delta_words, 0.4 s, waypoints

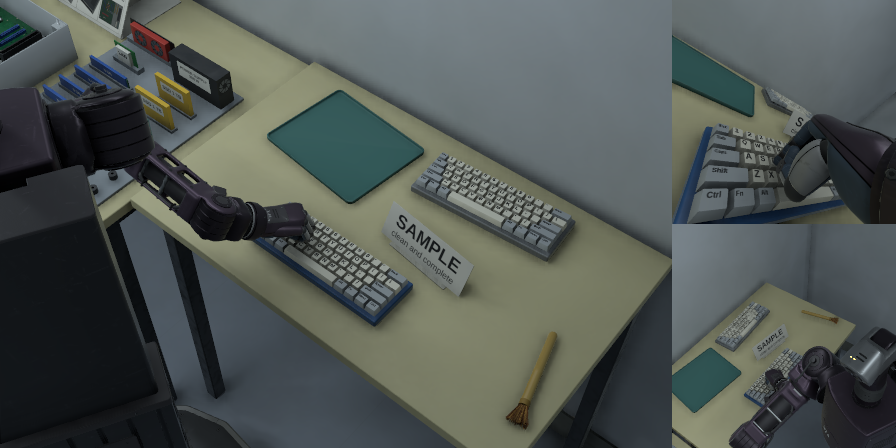R -94 1213 1003, 28 94 19, 91 -32 28, 0, tips 18 37 67, 14 40 105, 5 37 63, -9 33 55, -19 33 50. Base. Camera 1260, -2 76 65, 100 2 0

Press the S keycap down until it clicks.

R left 14 down 10 away 11 tipaway 0t500501500i500500500m500500501r500500500l500500500 B500500500
